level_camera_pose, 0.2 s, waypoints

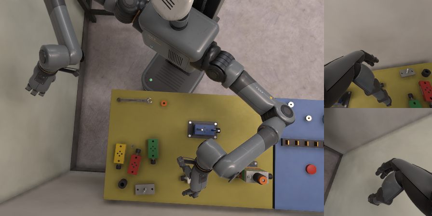R -469 853 183, -39 89 26, -55 1 -84, 60, tips 17 9 124, 27 85 125, 6 85 125, -16 85 121. L 83 851 -194, -38 92 -5, -22 -4 97, 96, tips 17 13 122, 29 -106 123, 6 -107 125, -13 -39 74. Base. Camera 1126, 0 100 9, 100 0 0
R383713296461589526445501416060t500500500i500500500m500500500r500500500 L521713202462592495478496597096t500500500i500500500m500500500r500500500 B500500500

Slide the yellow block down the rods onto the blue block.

Lr500500494
